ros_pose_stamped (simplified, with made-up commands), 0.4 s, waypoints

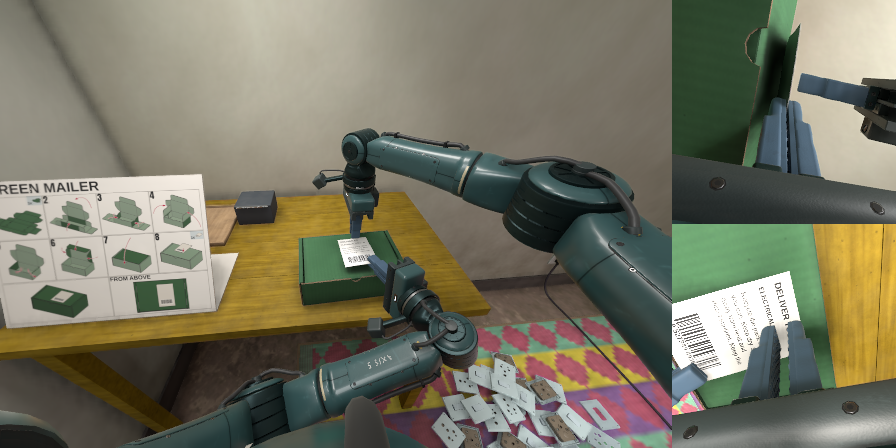R 563 6 894, 2 1 -100, 97 24 2, 9. L 479 -40 876, 85 51 -13, 14 2 99, 0. Base. Camera 116 9 1233, 81 8 -58, 10 -100 0
right_pose: {position: {x: 0.5634, y: 0.0059, z: 0.8937}, orientation: {x: 0.618, y: 0.786, z: 0.010, w: 0.003}}
right_gripper: {position: 0.0087}
left_pose: {position: {x: 0.4786, y: -0.0396, z: 0.8758}, orientation: {x: 0.388, y: 0.645, z: 0.581, w: 0.309}}
left_gripper: {position: 0.0001}
base: {forward: 0.0000, left: 0.0000, turn_left: 0.000}

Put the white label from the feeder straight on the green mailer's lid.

right_pose: {position: {x: 0.5633, y: 0.0064, z: 0.8642}, orientation: {x: 0.624, y: 0.781, z: 0.011, w: 0.001}}
right_gripper: {position: 0.0094}
left_pose: {position: {x: 0.4787, y: -0.0398, z: 0.8758}, orientation: {x: 0.389, y: 0.645, z: 0.581, w: 0.309}}
left_gripper: {position: 0.0004}
base: {forward: 0.0000, left: 0.0001, turn_left: 0.000}
